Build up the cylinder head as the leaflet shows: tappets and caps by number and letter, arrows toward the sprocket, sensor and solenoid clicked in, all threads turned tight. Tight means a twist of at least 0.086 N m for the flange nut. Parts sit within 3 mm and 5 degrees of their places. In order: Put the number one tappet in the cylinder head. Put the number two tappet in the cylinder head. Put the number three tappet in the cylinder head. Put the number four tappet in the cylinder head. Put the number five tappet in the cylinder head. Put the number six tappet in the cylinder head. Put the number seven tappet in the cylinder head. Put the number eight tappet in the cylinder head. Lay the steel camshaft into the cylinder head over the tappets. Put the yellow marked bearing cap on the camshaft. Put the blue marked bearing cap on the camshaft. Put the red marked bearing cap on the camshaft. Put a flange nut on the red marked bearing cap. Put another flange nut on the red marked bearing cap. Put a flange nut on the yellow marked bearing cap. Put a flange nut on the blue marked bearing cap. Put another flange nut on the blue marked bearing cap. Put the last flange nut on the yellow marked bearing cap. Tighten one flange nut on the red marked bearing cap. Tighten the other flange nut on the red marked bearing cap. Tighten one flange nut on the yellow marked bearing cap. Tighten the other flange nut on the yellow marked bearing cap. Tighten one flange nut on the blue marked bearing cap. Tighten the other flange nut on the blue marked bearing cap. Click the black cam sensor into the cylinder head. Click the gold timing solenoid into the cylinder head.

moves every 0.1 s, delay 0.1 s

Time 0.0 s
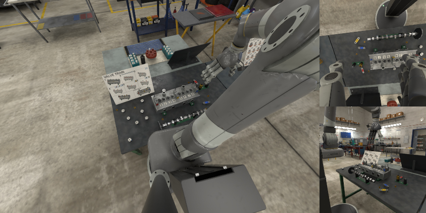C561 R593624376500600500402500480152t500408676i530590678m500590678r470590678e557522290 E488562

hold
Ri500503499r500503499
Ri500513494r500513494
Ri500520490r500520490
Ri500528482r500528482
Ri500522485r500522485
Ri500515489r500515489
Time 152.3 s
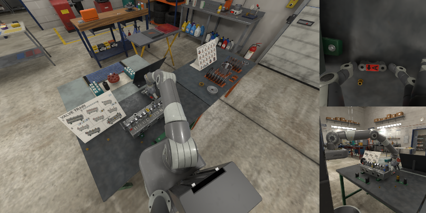C554 R478731449500600500427500569089t500443676i530625657m500556678r470625657e511606375 E474555

Rt500511496m500488496
Rt500504500i500499501m500494500r500499501
Rt500502501i500500499r500501500
Rt500504500i500500499m500496500
Rt500509499i500498502m500488498r500497502
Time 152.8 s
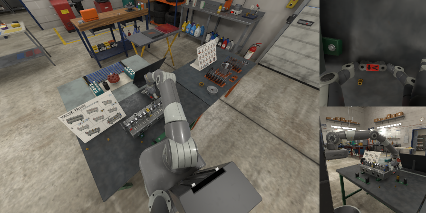C554 R478731449500600500427500568077t500448675i530624658m500549677r470625657e511606375 E474555

Rt500514498i500496504m500481496r500494505
Rt500517497i500493506m500476495r500492507
R500499500t500516497i500493506m500478495r500493505
R500498500t500514498i500492506m500479496r500494504
R500491500i500492506m500480496r500495504
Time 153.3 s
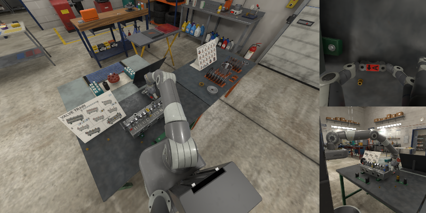C554 R478731449500600500427500568070t500452675i530618662m500546676r470615665e511606375 E474555

R500483499500501500500t500513498i500492506r500492505
R498477493500507500500i500492505m500481496r500492505
R495474486500514500500t500512498i500492505r500495503
R491473478500522500500r500495502
R488474471500529500500i500493504r500496502
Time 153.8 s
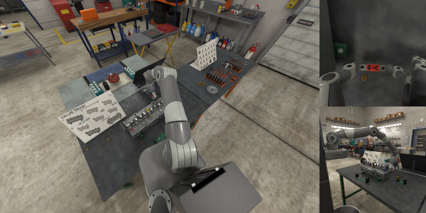C554 R477722446500600500435500576070t500452675i530606671m500546676r470605672e511596373 E474555

R487474469499531500500r500496502
R487474468499532500500m500482497r500495502
R487474468499532500500
R487474468499532500500
R487474469499532500500i500498501r500497501
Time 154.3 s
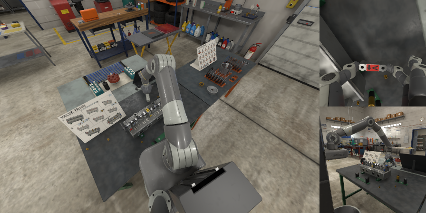C554 R470708429500600501489499599070t500452675i530600674m500545676r470597675e505573364 E474555

R487475469499532500500
R487475469499532500500
R487474468499531500500
R486476468499531500500
R486478467499532499500e488477473
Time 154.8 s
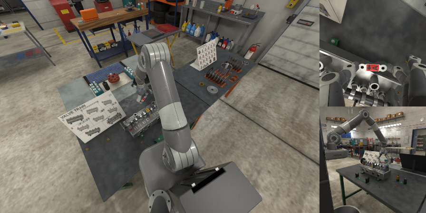C554 R463694412499600501549500587070t500452675i530598675m500545676r470595676e497555349 E474555

R486481466499532499500e488478473
R486484466500531500500
R486487464500532500500
R485489463499532500500
R484491463499531500500
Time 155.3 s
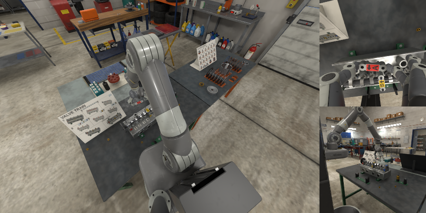C554 R455684393500600501591500542070t500452675i530598675m500545676r470595676e489543333 E474555

R485494462499532500500
R485496461500532500500
R484496461500531499500
R484496461499531499500
R484497461499532500500
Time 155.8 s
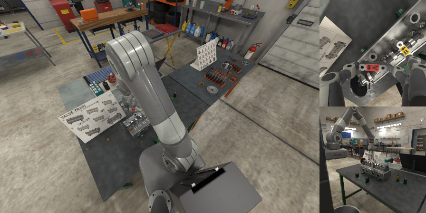C554 R446681371500600501598500481070t500452675i530598675m500545676r470595676e482537317 E474555

R484497462500531500500
R485497464500529500500
R488498470500524500500
R491501477499518500500e492500481
R495505486499511500500e489503488
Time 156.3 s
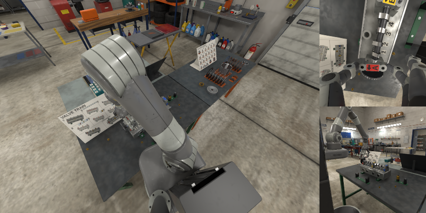C554 R438679352500600501573501431070t500452675i530598675m500545676r470595676e478534302 E474555

R498509494500505499500e489505495
R499507499e492504498
R500503500e495503497
Re497501496
hold
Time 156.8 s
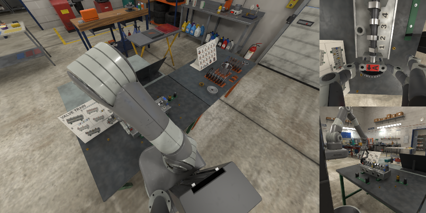C554 R437682348501600500565500424070t500452675i530598675m500545676r470595676e473535298 E474555

hold
hold
hold
R501504501e495503499
R501508502e491506499
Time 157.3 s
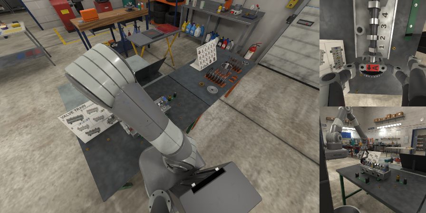C554 R437682348500600500565500424070t500452675i530598675m500545676r470595676e472536298 E474555

R500510501e490507500
R500511501e490507501
R500513500e491508503
R501516500e491508506
R501514500500500501500e493507507
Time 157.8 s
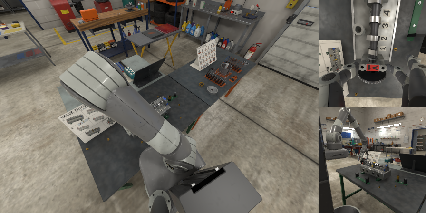C554 R437689348501600500565500424070t500452675i530598675m500545676r470595676e467539298 E474555

R500510500
R500505500
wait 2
Rt500506499m500491499
Rt500501500m500499500
Rt500498502m500501502
Rt500497502m500502502
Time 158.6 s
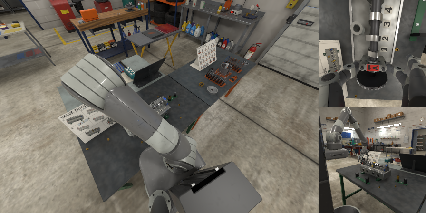C554 R437693348500600500565500424074t500451675i530598675m500547677r470595676e465542300 E474555

R501501500t500496501m500503501
Rt500493500i500508496m500507500r500509496
Ri500515491m500506500r500519490
Rt500496500i500515490r500520489
Ri500512492r500517488
Ri500512490r500512490
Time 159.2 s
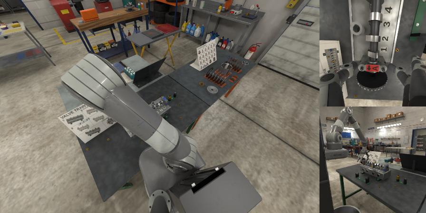C554 R437693348500600500565500424086t500444676i530610668m500554678r470611668e465542300 E474555

Ri500510492r500509493
Rr500506495
R500498500
R500495500i500505496r500501499
R500489500i500505496
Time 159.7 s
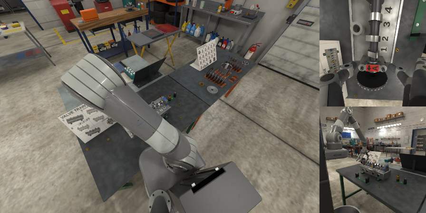C554 R437693348500600500565500424088t500443676i530620661m500554678r470623658e465542300 E474555

R500483500
R500482500
R500487500
R500493500
R500497500
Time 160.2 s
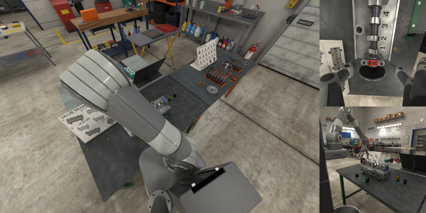C554 R437685348500600500565500424088t500443676i530623658m500554678r470624657e469538297 E474555

hold
hold
hold
R498496499500497500500
R495492498500493500500t500504500m500496500
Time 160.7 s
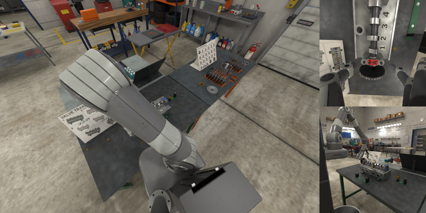C554 R437684348500600500565500424088t500443676i530623658m500554678r470624657e469537296 E474555

R488490495500485500500t500512495m500488494
R482489492500478500500t500512494m500488493
R477488491500473500500t500512490m500488488
R476487490500470500500t500512487m500488487
R475487489500469500500t500512487m500489489
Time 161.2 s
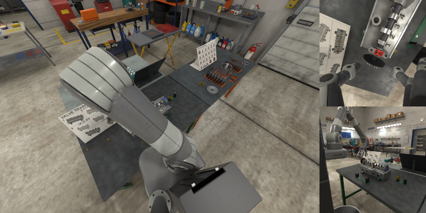C554 R428678344500600500589500455059t500457669i530623658m500539668r470624657e472536295 E474555

R475489489500469500500m500490494
R475492489500469500500m500491498
R475495490500469500500t500502499m500495500
R475498490500469500500t500502501m500495500
R475501489499470500500t500505502m500497500
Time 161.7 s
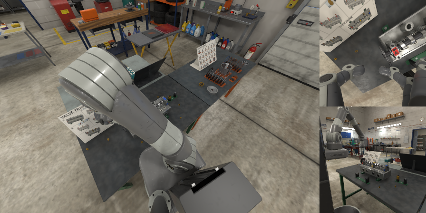C554 R414674338500600500599500514034t500468656i530623658m500525660r470624657e471536294 E474555

R475504489499470500500t500503501m500499500
R475506489500469500500t500504499i500500499m500497498r500498502
R474508489500469501500t500502500i500501498m500499500r500501500
R474510488500470501500t500501499i500501499m500497499r500500501
R475511489500470501500t500504498i500501500m500492497r500496504
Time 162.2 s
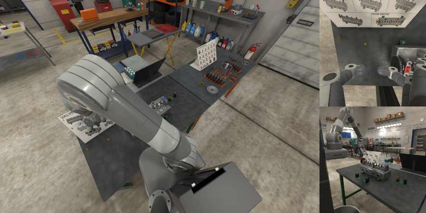C554 R400677332500600500573500568026t500473657i530620661m500522659r470625657e465541297 E474555

R475511489500469501500t500501500i500505496m500499500r500500499
R474511489500469500500t500504500i500502498m500496499r500497502
R474511489500470500500t500501501i500504497m500505502r500503497
R474511489499470501500t500501501m500504502
R475511489499469501500
